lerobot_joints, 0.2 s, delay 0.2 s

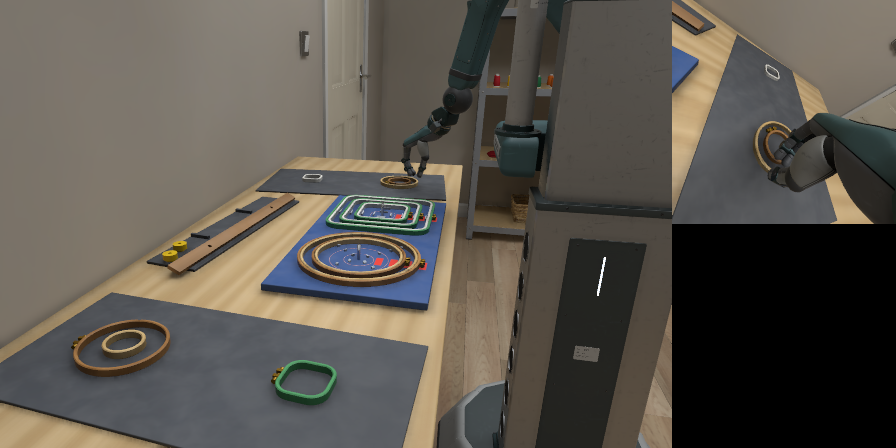R joints -59 33 132 -21 0, 282 397 51, -1 -2 -100, 52 86 -2, 13, tips 15 33 125, 21 61 125, 4 61 125. Torso joints 649. Base. Camera -1135 293 400, 92 22 -34, 23 -97 0
{"j1.pos": -58.9, "j2.pos": 33.4, "j3.pos": 131.7, "j4.pos": -20.9, "j5.pos": -0.1, "grip.pos": 14, "thumb_x.pos": 15.3, "thumb_y.pos": 32.8, "thumb_z.pos": 124.5, "index_x.pos": 21.0, "index_y.pos": 60.9, "index_z.pos": 125.3, "middle_x.pos": 4.3, "middle_y.pos": 60.6, "middle_z.pos": 125.2, "t1.pos": 648.6, "forward.pos": 0.0, "left.pos": 0.0, "turn_left.pos": 0.0}

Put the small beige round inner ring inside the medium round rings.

{"j1.pos": -58.9, "j2.pos": 38.8, "j3.pos": 131.8, "j4.pos": -27.5, "j5.pos": 0.1, "grip.pos": 13, "thumb_x.pos": 15.2, "thumb_y.pos": 32.8, "thumb_z.pos": 124.6, "index_x.pos": 21.0, "index_y.pos": 61.1, "index_z.pos": 125.3, "middle_x.pos": 3.6, "middle_y.pos": 60.6, "middle_z.pos": 125.2, "t1.pos": 648.7, "forward.pos": 0.0, "left.pos": 0.0, "turn_left.pos": 0.0}
